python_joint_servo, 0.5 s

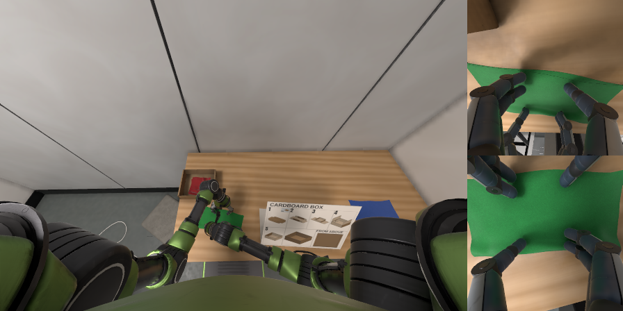R joints -66 -13 92 -3 -40 164, 259 86 22, 21 -9 -97, -20 -98 5, 60, tips 0 -39 146, 12 38 146, -12 38 147. L joints -17 -4 83 38 -88 96, 347 69 21, -21 9 -97, -20 -98 -5, 60, tips 0 39 146, 12 -38 147, -12 -38 147. Torso joints 757. Base. Camera 103 0 971, 56 0 -83, -1 -100 0
right.servo_j([-1.146, -0.225, 1.605, -0.052, -0.695, 2.855])
right.gripper.move(0.060)
right.move_thumb(0.000, -0.039, 0.146)
right.move_index(0.012, 0.038, 0.146)
right.move_middle(-0.012, 0.038, 0.147)
left.servo_j([-0.304, -0.063, 1.447, 0.671, -1.537, 1.681])
left.gripper.move(0.060)
left.move_thumb(0.000, 0.039, 0.146)
left.move_index(0.012, -0.038, 0.147)
left.move_middle(-0.012, -0.038, 0.147)
torso.move(0.757)
base.move(0.000, 0.000, 0.000)

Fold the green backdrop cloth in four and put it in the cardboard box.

right.servo_j([-1.139, -0.220, 1.584, -0.045, -0.679, 2.844])
right.move_thumb(0.000, -0.039, 0.145)
right.move_middle(-0.012, 0.037, 0.146)
left.servo_j([-0.305, -0.061, 1.431, 0.672, -1.525, 1.673])
